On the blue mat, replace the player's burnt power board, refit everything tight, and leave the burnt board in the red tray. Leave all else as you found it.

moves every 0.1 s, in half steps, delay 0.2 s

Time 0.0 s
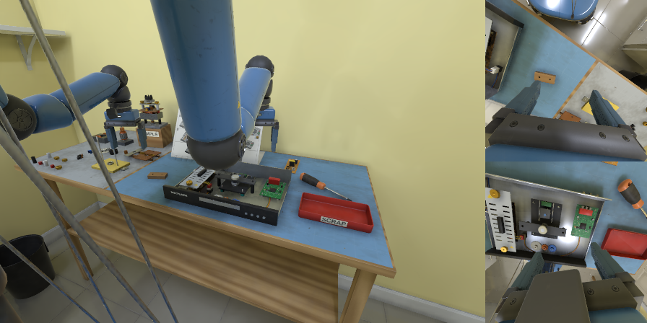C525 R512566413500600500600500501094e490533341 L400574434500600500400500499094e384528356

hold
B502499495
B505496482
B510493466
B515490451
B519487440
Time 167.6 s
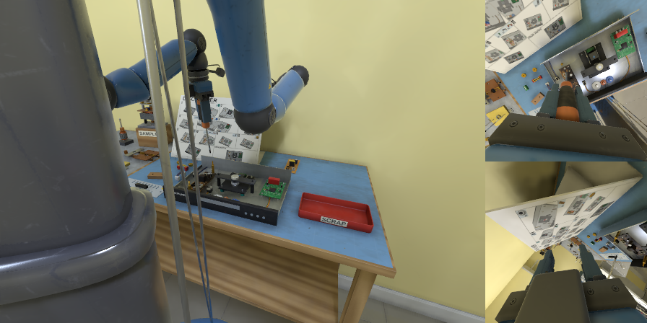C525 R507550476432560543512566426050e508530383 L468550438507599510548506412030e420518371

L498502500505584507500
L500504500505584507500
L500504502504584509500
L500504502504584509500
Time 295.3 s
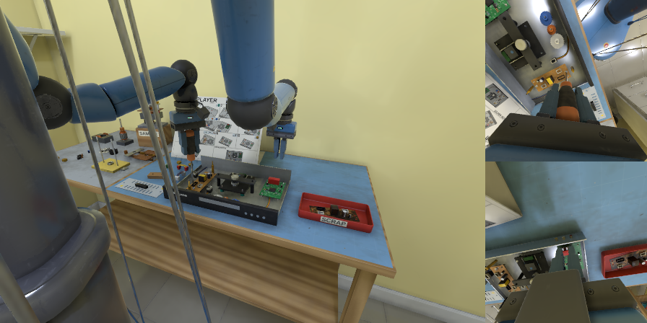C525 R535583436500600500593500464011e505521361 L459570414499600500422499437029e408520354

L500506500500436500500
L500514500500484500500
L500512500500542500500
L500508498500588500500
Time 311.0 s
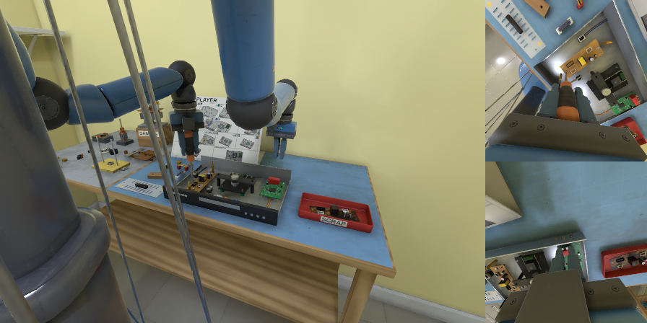C525 R535583436500600500593500464011e505521361 L459570414501600500588499547029e407520353

L500498498500390500500
L500498498500390500500
L502500500500390500500
L502500500500392500500
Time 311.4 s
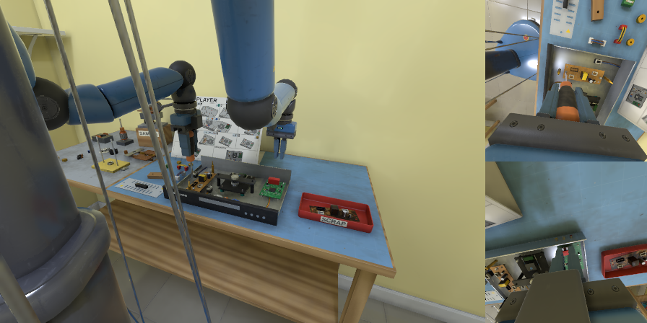C525 R535583436500600500593500464011e505521361 L459570414500600501514499599029e407520353

L500500500500390500500
L500498500500390500500
L500498500500390498500
L500500500500390498500
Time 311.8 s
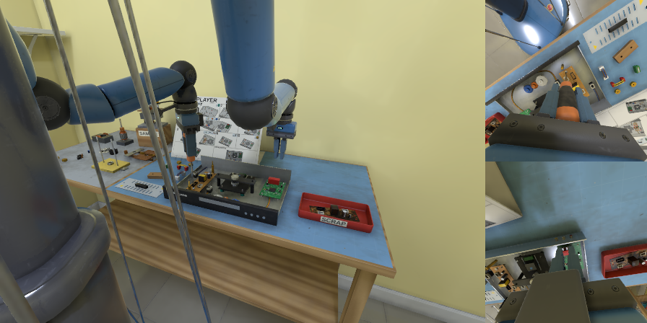C525 R535583436500600500593500464011e505521361 L459570414499600501436499577029e407520354

L500500500500390500500
L500498500500390500500
L500498500500390500500
L500500500500390500500
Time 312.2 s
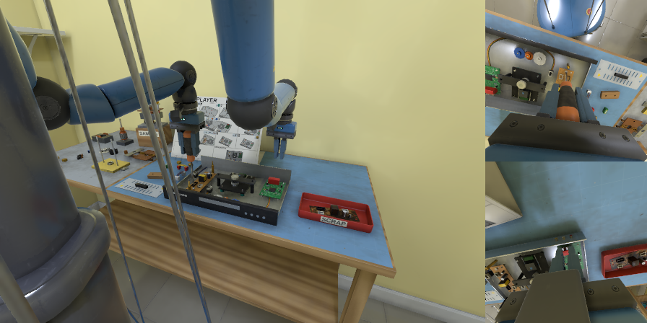C525 R535583436500600500593500464011e505521361 L459570414500600501401499515029e407520354

L500500500500390500500
L498500500500390500500
L498498500500390500500
L500500500500398500500
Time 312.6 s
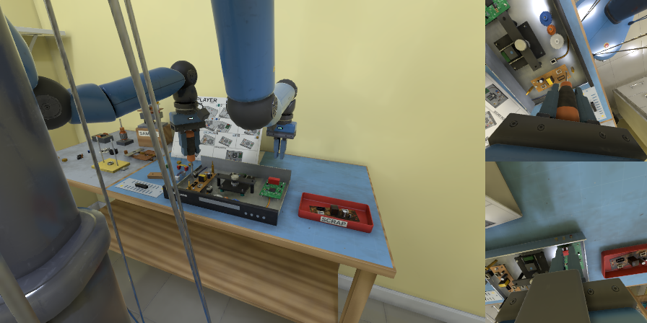C525 R535583436500600500593500464011e505521361 L459570414499600500429499430029e408520354

L500508500500436500500
L500514500500486500500
L500510500500544500500
L500508500500588500500
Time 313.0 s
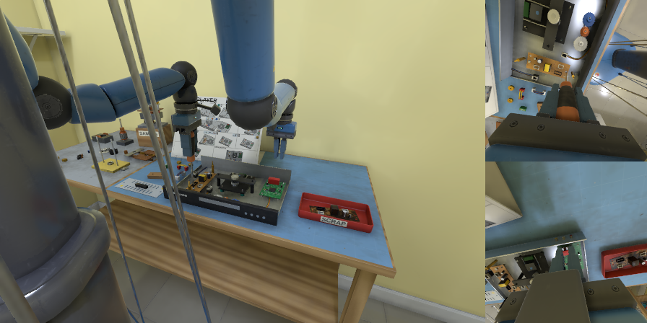C525 R535583436500600500593500464011e505521361 L459571414499600500480499402029e408520354

L500508500500606500500
L500506500500610500500
L500506500500612500500
L500506498500614500500
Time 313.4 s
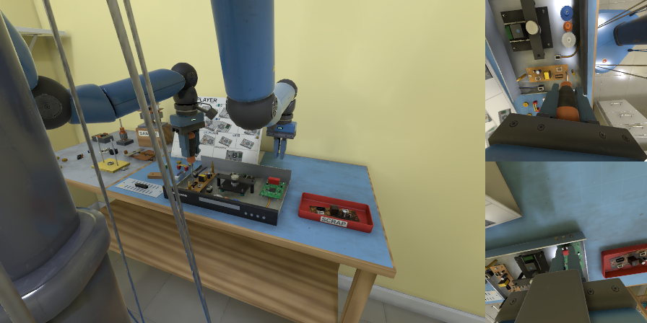C525 R535583436500600500593500464011e505521361 L459571414499600500426499433029e408520354

L500506498500612498500
L498506500500612498500
L500506500500612500500
L500506500500612500500
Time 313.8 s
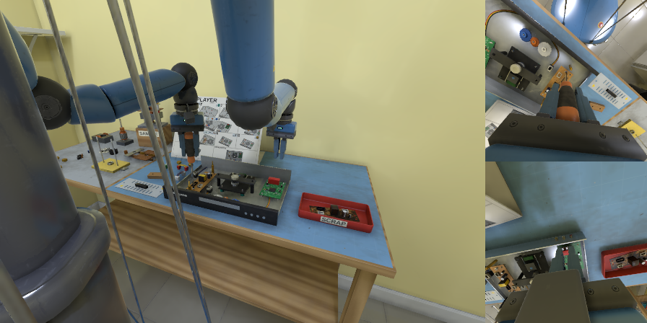C525 R535583436500600500593500464011e505521361 L459571414499600500400499499029e408520354

L500506498500612500500
L498506498500612498500
L498506500500612498500
L500506500500612500500
